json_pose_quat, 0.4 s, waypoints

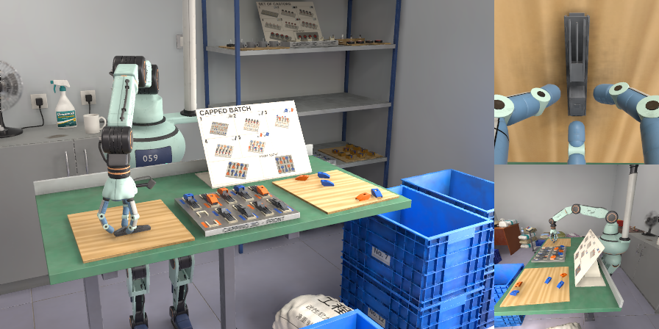R 639 -233 32, 1 -4 -100, 89 -45 3, 39, tips 0 -27 147, 23 14 147, -25 14 146. Base. Camera 1967 -436 603, -87 39 -29, 41 91 -1
{"arm": {"position": [0.639, -0.233, 0.032], "rotation": [0.020, 0.853, 0.522, -0.006], "gripper": 0.039, "thumb": [0.000, -0.027, 0.147], "index": [0.023, 0.014, 0.147], "middle": [-0.025, 0.014, 0.146]}, "base": [0.000, 0.000, 0.000]}

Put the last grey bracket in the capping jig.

{"arm": {"gripper": 0.028, "thumb": [0.000, -0.015, 0.147], "index": [0.014, 0.008, 0.147], "middle": [-0.030, 0.017, 0.146]}}
